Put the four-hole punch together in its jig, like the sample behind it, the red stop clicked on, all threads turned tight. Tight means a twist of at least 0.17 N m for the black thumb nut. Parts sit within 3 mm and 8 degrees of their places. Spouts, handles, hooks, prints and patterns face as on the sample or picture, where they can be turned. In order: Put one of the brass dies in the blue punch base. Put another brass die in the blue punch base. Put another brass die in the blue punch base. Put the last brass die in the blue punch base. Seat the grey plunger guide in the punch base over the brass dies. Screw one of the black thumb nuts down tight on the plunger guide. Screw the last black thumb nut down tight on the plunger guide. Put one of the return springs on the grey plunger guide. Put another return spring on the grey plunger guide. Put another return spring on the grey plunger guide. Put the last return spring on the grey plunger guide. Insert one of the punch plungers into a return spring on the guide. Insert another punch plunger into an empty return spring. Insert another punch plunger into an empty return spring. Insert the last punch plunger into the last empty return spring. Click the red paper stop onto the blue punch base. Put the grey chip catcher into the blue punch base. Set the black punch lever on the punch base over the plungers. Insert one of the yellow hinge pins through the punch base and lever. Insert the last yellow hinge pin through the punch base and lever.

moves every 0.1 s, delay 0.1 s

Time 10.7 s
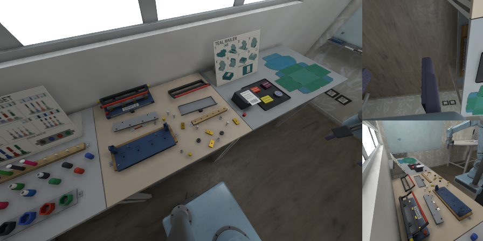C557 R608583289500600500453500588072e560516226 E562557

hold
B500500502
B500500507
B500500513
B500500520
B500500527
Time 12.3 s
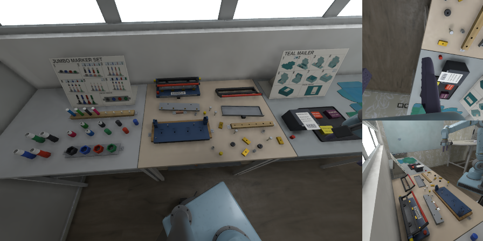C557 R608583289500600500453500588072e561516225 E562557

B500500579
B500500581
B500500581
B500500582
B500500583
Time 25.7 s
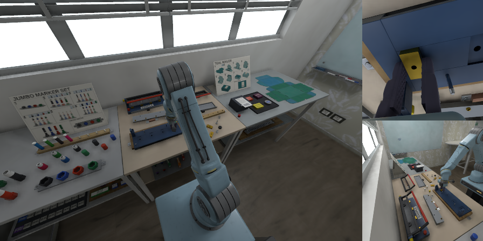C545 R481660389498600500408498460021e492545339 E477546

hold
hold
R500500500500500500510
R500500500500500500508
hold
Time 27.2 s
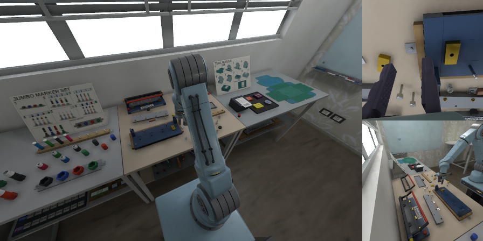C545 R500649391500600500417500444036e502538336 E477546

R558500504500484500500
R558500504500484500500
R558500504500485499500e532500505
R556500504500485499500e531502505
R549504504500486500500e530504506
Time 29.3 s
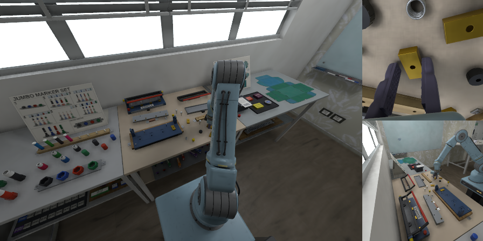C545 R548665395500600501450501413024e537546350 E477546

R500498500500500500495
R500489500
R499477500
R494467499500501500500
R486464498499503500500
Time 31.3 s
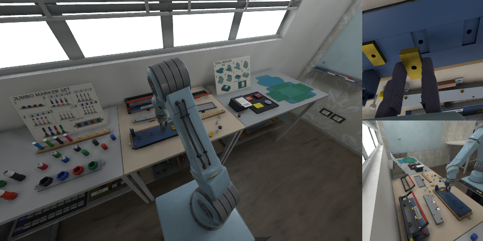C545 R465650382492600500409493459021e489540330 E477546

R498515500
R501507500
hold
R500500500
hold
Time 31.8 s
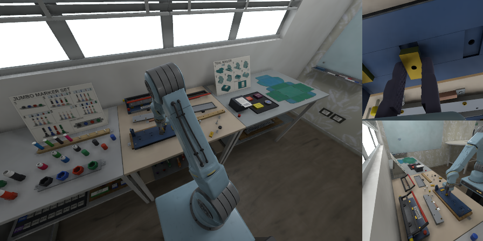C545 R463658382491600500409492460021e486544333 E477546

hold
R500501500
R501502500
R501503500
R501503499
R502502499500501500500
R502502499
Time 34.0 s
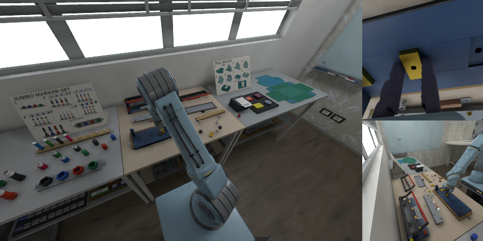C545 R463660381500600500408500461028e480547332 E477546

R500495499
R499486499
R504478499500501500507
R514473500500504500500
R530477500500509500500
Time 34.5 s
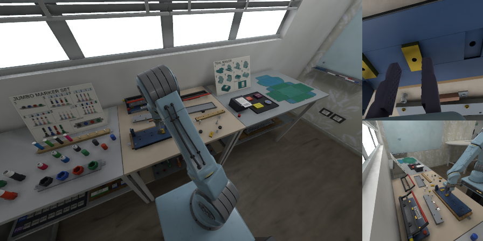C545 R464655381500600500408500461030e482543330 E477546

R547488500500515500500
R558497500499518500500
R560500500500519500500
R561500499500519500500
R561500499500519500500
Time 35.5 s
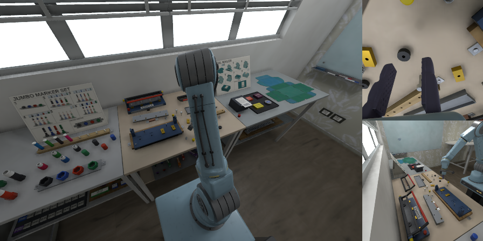C545 R523649381500600500403500524036e509534332 E477546

R547506500500515500500
R535513500500511500500
R521521500500506499500
R509524500500503499500
R503519500
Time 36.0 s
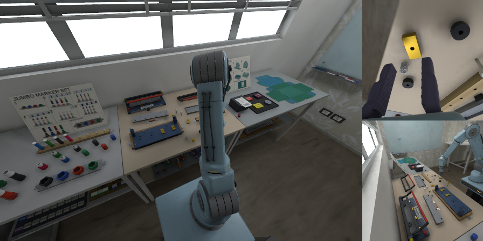C545 R545655381500600500411500546036e519538340 E477546

R500511500
hold
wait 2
R500500500
R500501500
R501506500
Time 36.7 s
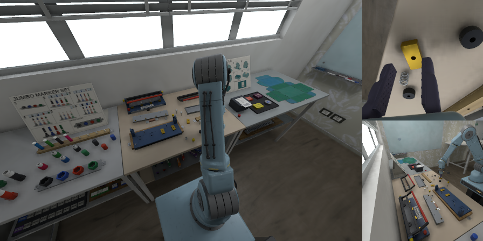C545 R546660381501600500412500547036e521541344 E477546

R501511500
R501511500499499500500
R500509499499500500482
R500505500500500500500
hold
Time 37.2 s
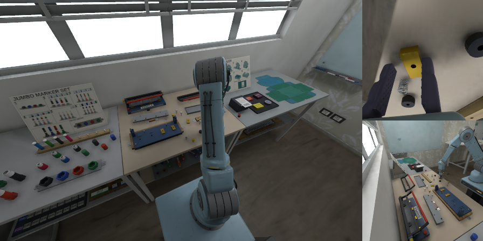C545 R546665381501600499412501547036e522544347 E477546

hold
R500498500500500500495
R500489500
R499477500
R494466500501499500500
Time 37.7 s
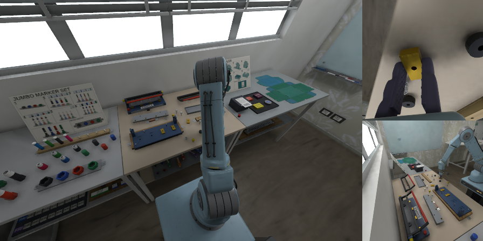C545 R547663381501600500412501547021e521543346 E477546

R486462499500496501500
R469469498500492501500
R452481497501488501500
R440492496501485501500
R436497496500484502500
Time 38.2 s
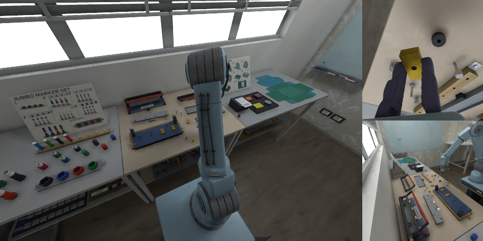C545 R533647380499600501407499536021e514533332 E477546

R435500496500484502500
R435500496501483502500
R434500496501483502500
R435500496501484502500
R434500496501483501500
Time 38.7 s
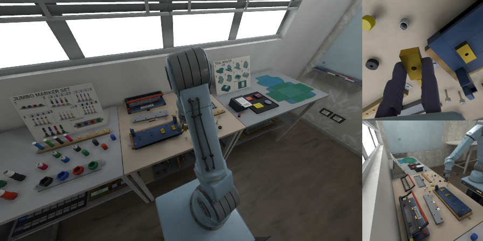C545 R494646377496600501400496502021e498533325 E477546

R436500495501483501500e472508493
R435500495501484502500
R437500496501484502500
R443503497501485502500
R451507497501488502500
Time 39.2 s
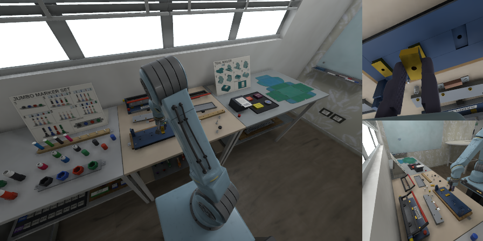C545 R458647375493600501405494471021e484538322 E477546

R467516498500492501500
R481524499500495500500
R492523500
R499515500
R501508500
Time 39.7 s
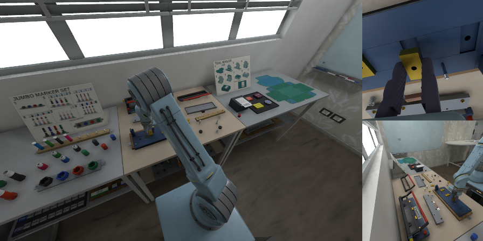C545 R445656374492600501409493460021e477544326 E477546

hold
hold
hold
hold
R501501499
R501503499500500501500
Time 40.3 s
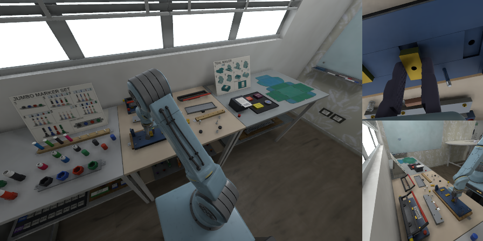C545 R445658374492600501408493460021e476546327 E477546

R501503500
R501503500
R501503499
R502502499500500499500
R502503499500500495500
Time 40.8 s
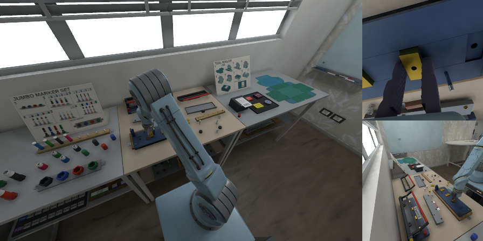C545 R446659373491600501409492460021e477546328 E477546

R499504500499500491500
R499503500499500493500
hold
hold
R500500500500500500510
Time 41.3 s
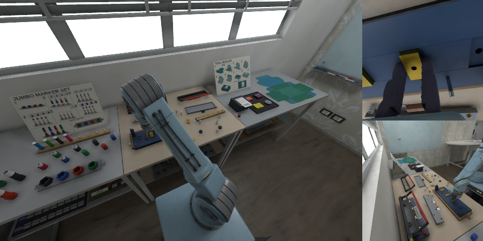C545 R446661373500600500408500460021e471549326 E477546

R500500500500500500508
hold
hold
R500499500
R499491500
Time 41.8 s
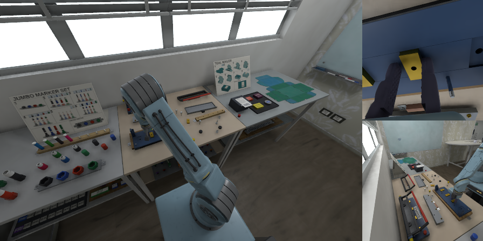C545 R446661373500600500408500460029e471548326 E477546

R499481500
R504471503501501500500
R512468507501502500507
R527474516502505501500
R542485526504508501500
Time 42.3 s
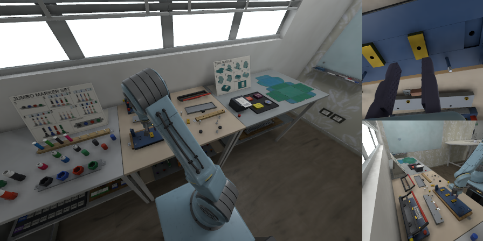C545 R449648376500600502407500462036e478541322 E477546

R550492531505510501500
R552495531505511501500e519496511
R553496532505511501500
R554496532505510500500
R554496532505510500500
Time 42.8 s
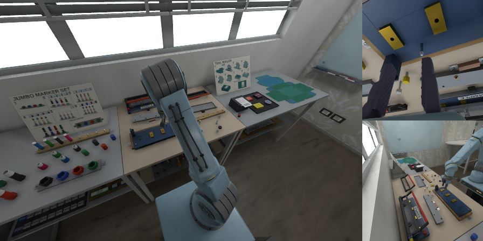C545 R477644393499599511402501481036e490538329 E477546

R552496531505510501500
R548500529505510501500
R542505526504509501500
R530515519503506500500
R521524512502504500500
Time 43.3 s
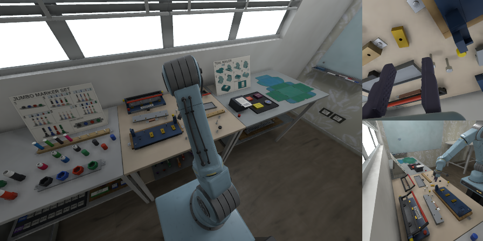C545 R501644407500598519400500498036e499540337 E477546

R511529506
R504529502501501500500
R501523500
R500515500
R500507500
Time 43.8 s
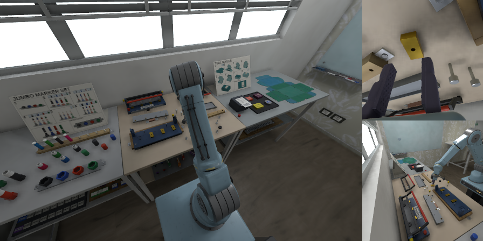C545 R507658411501598521400500502036e502548347 E477546

R499502500
hold
hold
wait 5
R500505500500499500500
R500511500500498500500
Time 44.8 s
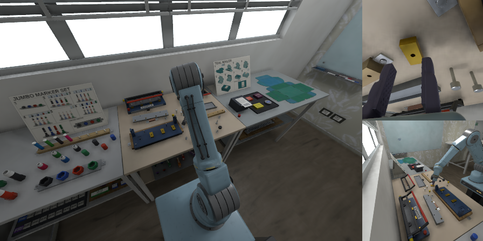C545 R507659411501598521400500502036e502548347 E477546

R501512500
R501509500500500500482
R500505500
R500502500
hold
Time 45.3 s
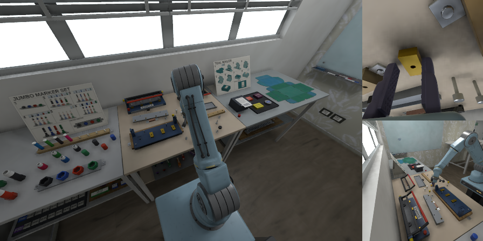C545 R507664411500598521400500500026e503551350 E477546

R500498500500499500495
R500490500
R500479500500500500500
R500468500
R499461499
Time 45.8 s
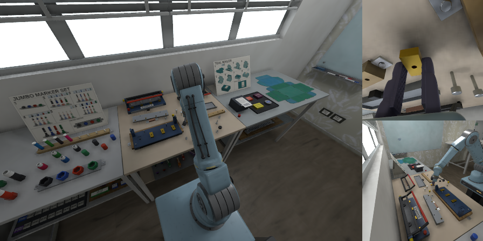C545 R507660411500598521400500500021e503548347 E477546

R492461496500499500500
R484465492500498501500
R470476484500496501500
R457487476500493501500e482488475
R448497471501492501500
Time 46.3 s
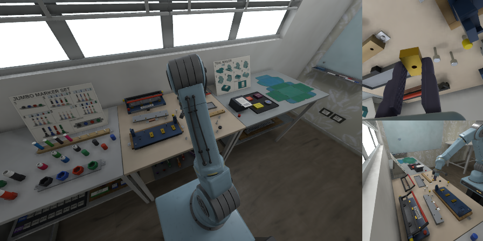C545 R500641407499598521400499496021e500538334 E477546

R447502470501492502500
R447503470500493502500
R447503471500493502500
R446502471500492502500
R447502471501492502500
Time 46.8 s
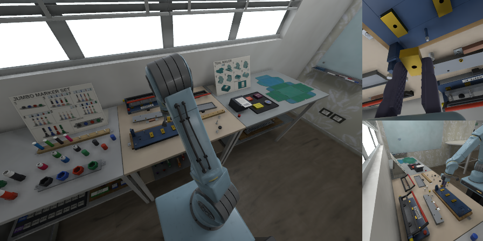C545 R471642390493597521402497482021e490535323 E477546

R447502470501492502500
R447503470500492502500
R449503472500492501500
R451505473500492501500
R460511477501494502500
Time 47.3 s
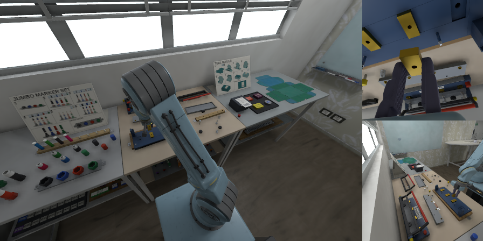C545 R442643374486597521406494467021e478537313 E477546

R470517483501496502500
R482523490500497501500
R492526495
R498522499
R500515500
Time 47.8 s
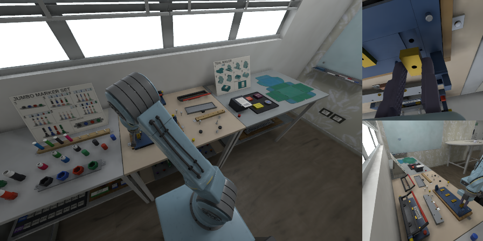C545 R428653366483596520409492460021e469543313 E477546

R500507500
hold
hold
R501501500
R502502499500499500500
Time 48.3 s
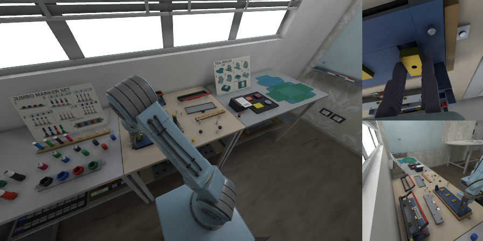C545 R428657366483596520409492460021e468545315 E477546

R501503499
R501503500
R501503500
R502502499500500499500
R501502499499500495500
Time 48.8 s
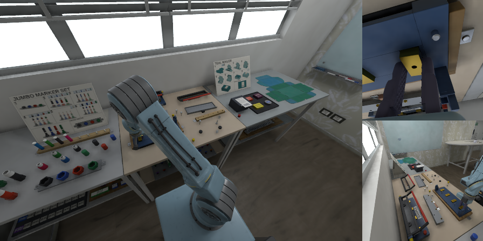C545 R428659366483597520409492459021e468545316 E477546

R499503500499500491500
R499502500500500493500
hold
hold
R500500501
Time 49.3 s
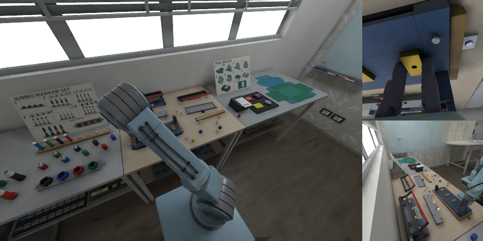C545 R428660365492598519409500459021e462548312 E477546

R500500500500500500510
R500500500500500500508
hold
hold
hold
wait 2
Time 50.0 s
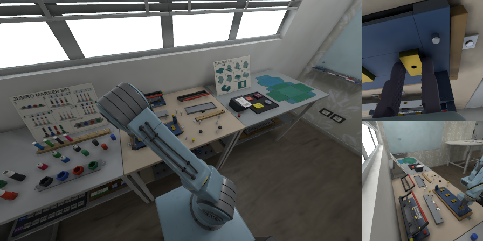C545 R428660366492598519409500459027e462548312 E477546

hold
R500499500
R499490500
R499481501500499500540
R500477507500493499500e509491496
R502480516500485497500
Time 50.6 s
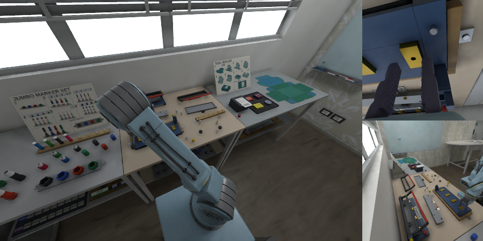C545 R428654366492598519409501457038e465545311 E477546

R503488528500476495500
R504496538500468494500
R505500542500463494500
R505500542500462493500
R505500542501463493500
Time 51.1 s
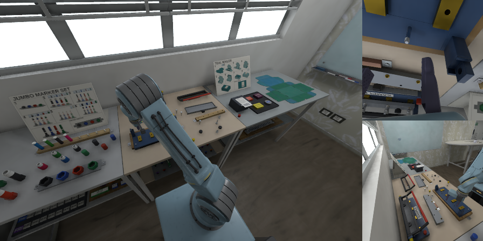C545 R430650384492599515446508416069e472549328 E477546

R505500542501463494500
R506500542500463494500
R505502540500464493500
R504509533501469494500
R503514524501478497500
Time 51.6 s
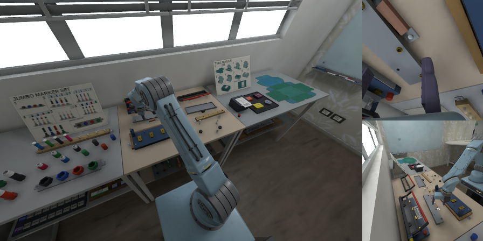C545 R432650405496599511508512401069e478559343 E477546

R502516513500488498500
R500514504
R499508500
R500502500
hold
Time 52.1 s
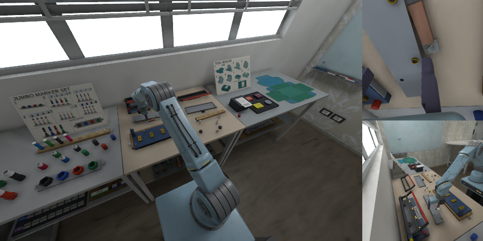C545 R433657412497599511529511405069e478566350 E477546

hold
R499505501
R498510501
R498512501500499500500
R499511501
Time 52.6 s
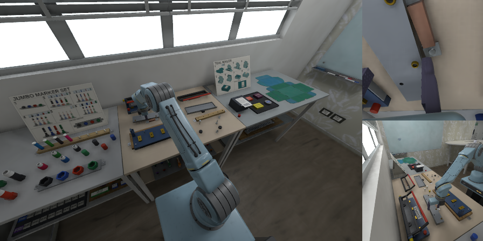C545 R433660412497599511529511405069e478568351 E477546

R500509501
R500507501
R500504501
R500502500
hold
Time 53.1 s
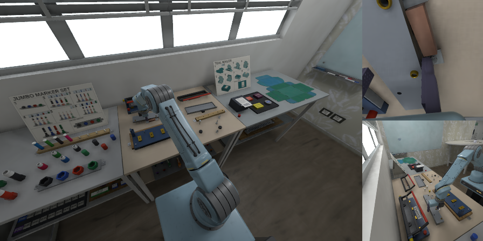C545 R433663413497599511530511405069e477570352 E477546

R500500500500500500477
hold
hold
hold
hold
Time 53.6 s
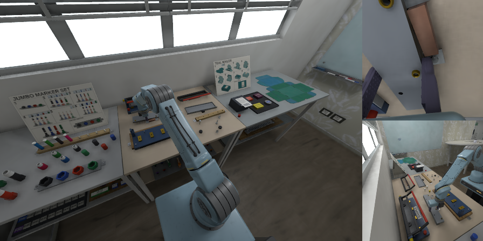C545 R432663413497599511530512405054e477571352 E477546

hold
R501499498
R501491498
R501480498499501500500
R502466495
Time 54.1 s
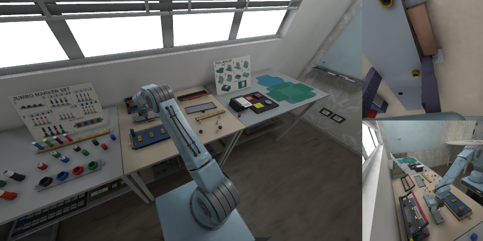C545 R433660412497599510530510405055e478569351 E477546

R504460489500500500500
R508463480500498499500e507468480
R513471473499497499500e509467478
R516480467499497499500
R517487464498498499500
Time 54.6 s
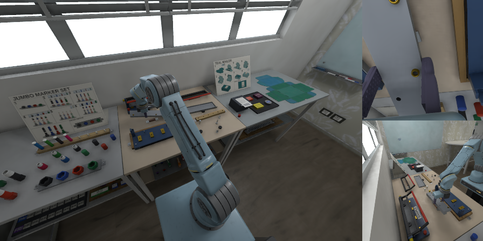C545 R437645403497600507532508406054e482556344 E477546

R517490463498497498500
R517490463498497498500
R516490463498497498500
R516491464498497499500
R514497468499497499500
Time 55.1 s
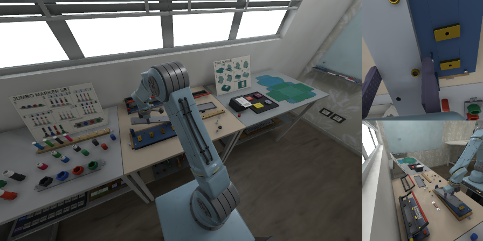C545 R446641382499600502538502407054e489542333 E477546

R512503475499498499500
R506507486500499499500
R503508494
R501505499
hold
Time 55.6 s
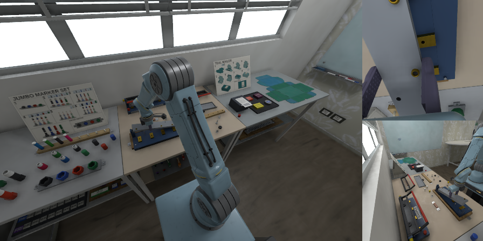C545 R450644373500600501541501409054e492538329 E477546

hold
hold
R500503500
R500507501
R500509501
R500508501499502501500
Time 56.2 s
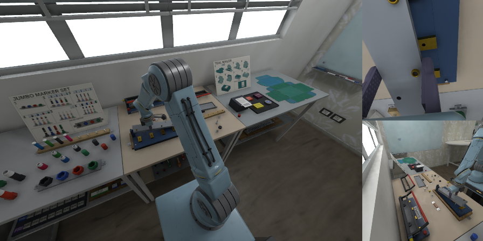C545 R450646373501600501541500409054e490539330 E477546

R499510501
R499508501499502501500
R500505501
R500505500
hold
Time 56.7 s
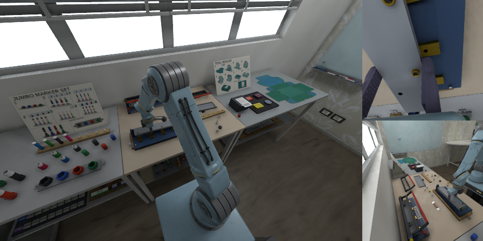C545 R450651374501600500538500408054e489542332 E477546

hold
hold
R500499500
R500502500500500501510
R500502500500500501508
hold
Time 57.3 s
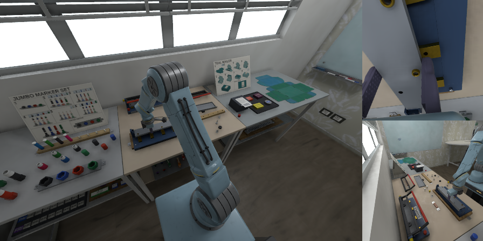C545 R450652374500600500538500408062e488542333 E477546

hold
R501500500
R505500501
R510500502
R513500504
